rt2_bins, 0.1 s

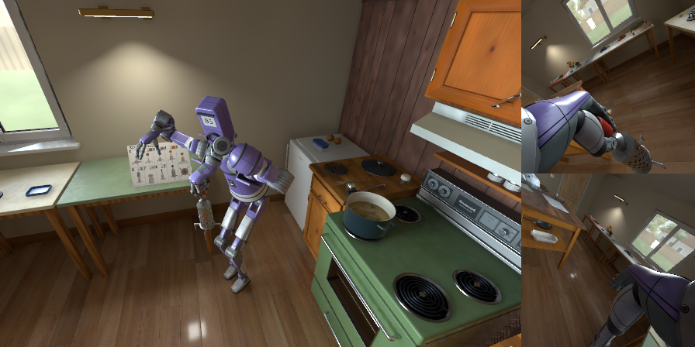R 358 -305 384, 17 0 -98, 98 0 17, 96, tips 15 -12 123, 21 106 124, 4 106 125, -13 107 122. L 449 222 420, 0 0 -100, -97 26 0, 7, tips 15 -31 124, 24 -54 125, 6 -53 125, -11 -43 56. Base. Camera 964 908 1039, -68 -50 -53, -60 80 2

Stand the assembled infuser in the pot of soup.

0 128 128 128 128 128 128 0 128 128 128 128 128 128 128 128 128 128 128 128 128 128 128 128 128 128 255 128 128 128 128 128 128 128 128 128 128 128 128 124 130 131
